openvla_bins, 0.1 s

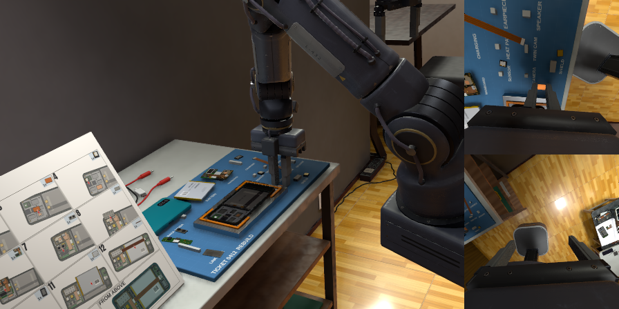R 403 -286 1313, 10 92 39, 82 -30 49, 110. L 108 57 1196, 10 91 39, 83 14 -53, 16. Base. Camera 557, -10 -91 -39

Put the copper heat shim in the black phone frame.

128 128 128 128 128 128 255 128 128 128 128 128 128 31 128 128 128
